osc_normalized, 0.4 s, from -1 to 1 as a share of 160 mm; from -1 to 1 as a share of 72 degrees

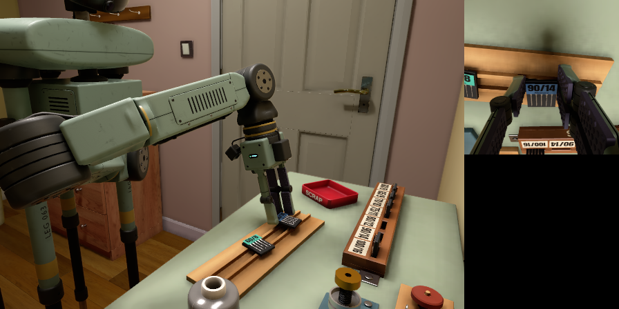R 611 -14 945, 27 -6 -96, 21 98 0, 35. Base. Camera 734 -570 1226, -35 89 -29, 93 37 1

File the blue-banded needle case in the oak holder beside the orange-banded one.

[0.087, 0.007, 0.117, 0.117, -0.027, -0.413, 0.50, 0.000, 0.000, 0.000]
